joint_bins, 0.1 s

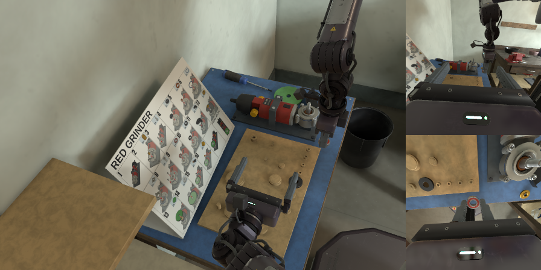R joints 86 29 -121 117 -62 -18 -5, 320 -102 79, -1 -1 -100, -1 -100 1, 31. L joints 51 69 -96 95 4 64 -131, 406 149 211, -1 -100 0, -100 1 0, 110. Torso joints 849. Base. Camera 267 609 898, 36 -55 -75, -90 -42 -12

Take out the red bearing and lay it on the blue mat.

121 124 126 121 133 124 125 0 128 128 128 128 128 128 128 255 128 128 128 128
